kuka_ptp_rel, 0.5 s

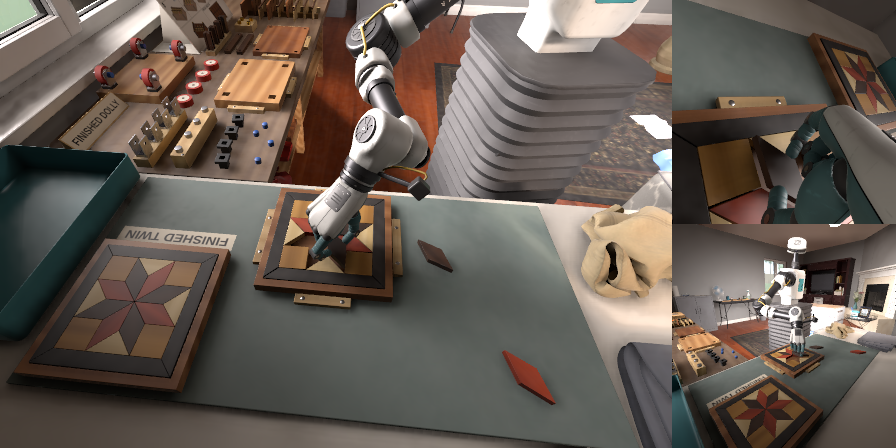R joints -5 55 99 19 -68 70, 415 -567 42, 0 0 -100, 59 -81 0, 18, tips 17 24 107, 17 69 108, 6 45 63, -10 42 56, -22 42 51. Torso joints 269. Base. Camera 759 -602 538, -63 6 -77, 8 100 1

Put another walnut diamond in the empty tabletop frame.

PTP_REL {A1 0.36, A2 -1.12, A3 -1.02, A4 -0.79, A5 0.63, A6 -0.72}
GRIP(2.9)
